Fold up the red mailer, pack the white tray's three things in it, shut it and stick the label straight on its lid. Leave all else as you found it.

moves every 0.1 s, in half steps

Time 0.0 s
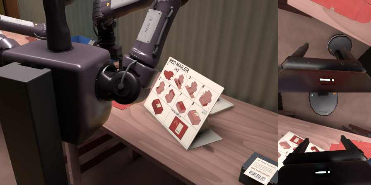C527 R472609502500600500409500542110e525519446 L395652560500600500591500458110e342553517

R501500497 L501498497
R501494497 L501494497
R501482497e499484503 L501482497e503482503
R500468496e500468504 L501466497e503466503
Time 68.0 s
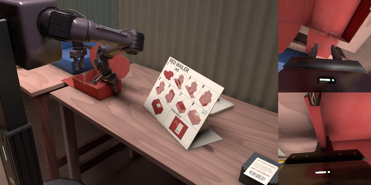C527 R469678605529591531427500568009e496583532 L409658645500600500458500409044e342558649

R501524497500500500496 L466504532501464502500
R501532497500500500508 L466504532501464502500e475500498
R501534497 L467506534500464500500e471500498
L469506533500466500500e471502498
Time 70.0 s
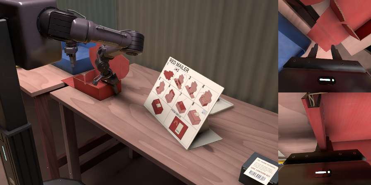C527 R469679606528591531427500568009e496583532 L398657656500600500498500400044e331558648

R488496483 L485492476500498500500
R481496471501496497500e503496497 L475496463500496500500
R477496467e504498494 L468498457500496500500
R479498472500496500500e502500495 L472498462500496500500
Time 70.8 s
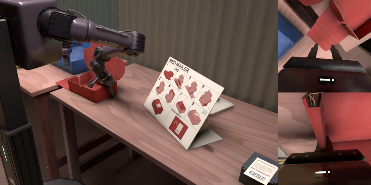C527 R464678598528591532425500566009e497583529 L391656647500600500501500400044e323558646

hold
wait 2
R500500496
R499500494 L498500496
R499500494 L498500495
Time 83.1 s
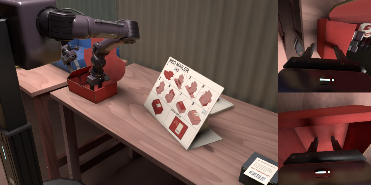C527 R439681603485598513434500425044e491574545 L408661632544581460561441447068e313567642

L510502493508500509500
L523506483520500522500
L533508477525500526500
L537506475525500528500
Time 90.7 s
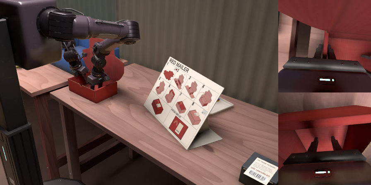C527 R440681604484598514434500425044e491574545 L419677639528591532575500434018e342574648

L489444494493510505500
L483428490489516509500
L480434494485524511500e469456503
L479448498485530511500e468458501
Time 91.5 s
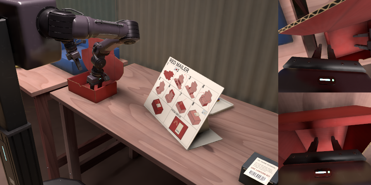C527 R439681604484598514435500424044e491575545 L411657640526596509545496411018e326561647

L491486524496536502500
L489486525496536502500
L487486525496536502500
L487488525496536500500
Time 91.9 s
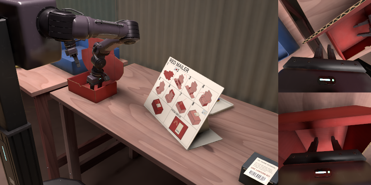C527 R439681604484598514435500424044e491575545 L408654646526596498519493402018e322559646

L489488525497536499500
L489486525498538501500
L493486525496538502500e513486505
L500488524496536500500e518486507
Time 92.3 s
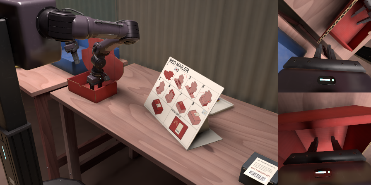C527 R439681604484598514435500424044e491575545 L406651652525596488490490401018e321557646

L505490526497536497500e523488507
L511492526497536497500
L521492528497536497500
L527494527497536497500
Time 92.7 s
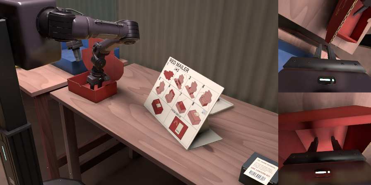C527 R439681604484598514435500424044e491575545 L408649658522595479463488408018e328555648

L532494528496536495500
L536494523494534496500
L542494512497532497500
L542494492498526496500
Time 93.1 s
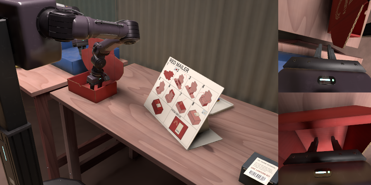C527 R439681604484598514435500424044e491575545 L416648663518594470440486421018e343554649

L521494464502514495500
L497494443508504492500
L484492433514500487500
L485492430521500482500e421498489
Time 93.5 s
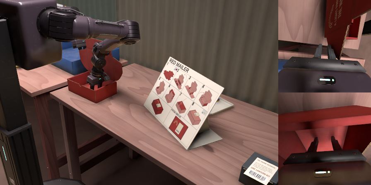C527 R439681604484598514435500424044e491575545 L417647653522594474434494425018e335554649

L496492425523500479500
L511492421523500479500
L525492423523500479500
L536494434523500479500
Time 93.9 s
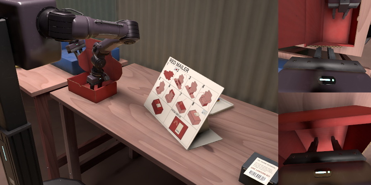C527 R439681604484598514435500424044e491575545 L418646638537593492436519426018e323555646

L560496458521502478500
L576500484516502482500
L580508508510500489500
L568510520507500495500e559502511
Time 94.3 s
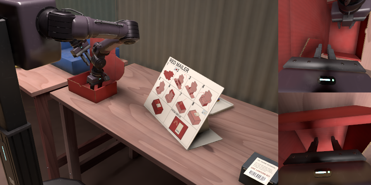C527 R439681604484598514435500424044e491575545 L432646634548588504439536430018e331558648

L537506514
L506500499
L476496484
L454494479498500501500
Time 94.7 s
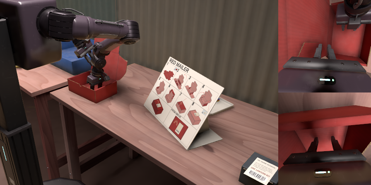C527 R439681604484598514434500425044e491575545 L434646634549587504439537430018e333557649

L439494485493500505500
L437496497487500510500
L444498516483500516500
L454500534481500517500
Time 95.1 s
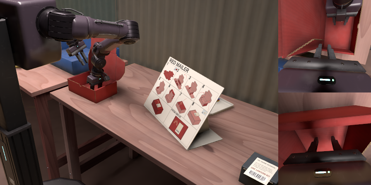C527 R439681604484598514434500425044e491575545 L421645633542590497437527428018e323557646

L466502548483500516500e499484498
L467502545485500515500e504484500
L446498526486500513500e481494491
L422498506486500513500e452502484
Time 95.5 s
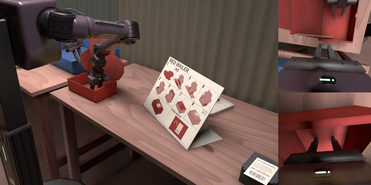C527 R439681604484598514434500425044e491575545 L412645642533593486435511425018e319554645

L418498497488500512500
L431498498491500508500
L455498498493500505500
L475500498495500504500
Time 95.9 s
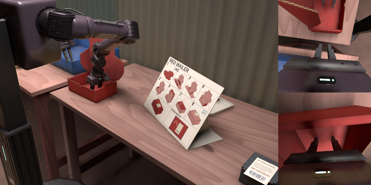C527 R439681604484598514434500425044e491575545 L396645642527594479434502425018e309555640

L490500498
hold
hold
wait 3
L504502498
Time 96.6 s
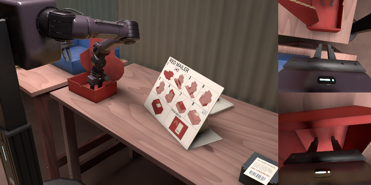C527 R439681604484598514434500425044e491575545 L395645642526594477434500425018e309555640

hold
hold
hold
R501480493496500495526 L501498497500500500525
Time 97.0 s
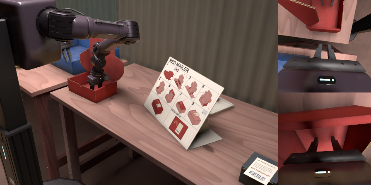C527 R439681603485598513434500425044e491575545 L395645642526594477434500425018e309555640

R500434496492500492500
R496398502494498492500
R501394493495494489500e496432517
R514414476494484487500 L498498495
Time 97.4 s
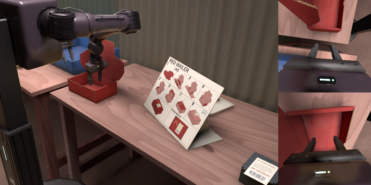C527 R440661603492599509438501422068e492564547 L395645642526594477434500425043e309555640

R527440462494472487500
R536468453495468489500
R539486450497466488500
R539492450497464488500 L501500497
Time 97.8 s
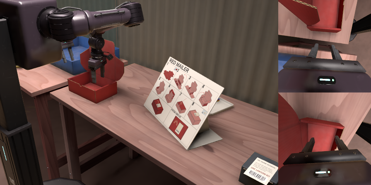C527 R448654593499600504459504409070e495555543 L395645642526594477434500425043e309555640

R535494450498464490500
R535494452498466490500
R537494449497466488500e512478473
R537494451498466490500e511476471
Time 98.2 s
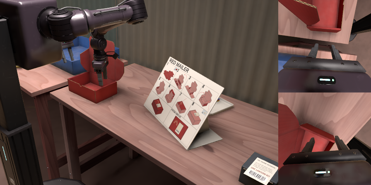C527 R456653583506600503485504401070e498550536 L395645642526594477434500425043e309556640

R537494451498466490500
R537494451498464490500
R536494453498464490500
R536494453498466490500
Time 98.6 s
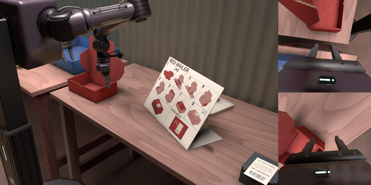C527 R464651573513599504513503401070e501546527 L395645642526594477434500425043e309555640

R534494454498468490500
R524496465497476493500
R513498479498488495500
R505500491499496498500
